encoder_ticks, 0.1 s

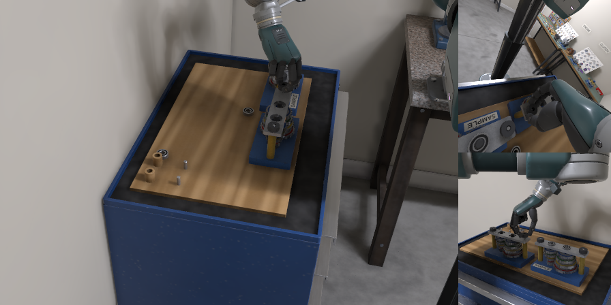R joints 90 60 -103 99 125 -81 -99, 422 -204 131, 0 0 -100, -66 75 0, 19, tips 15 31 124, 24 64 125, 6 65 125, -10 43 56, -22 41 51. Torso joints 862. Base. Camera 334 950 831, 14 -77 -62, -98 -21 3
3075,2731,876,3178,3473,1121,920,19,15,31,124,24,64,125,6,65,125,-10,43,56,-22,41,51,862,0,0,2048

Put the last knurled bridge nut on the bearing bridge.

3084,2729,858,3177,3476,1131,914,4,16,42,121,23,58,123,6,60,123,-10,43,56,-22,41,51,862,0,0,2048
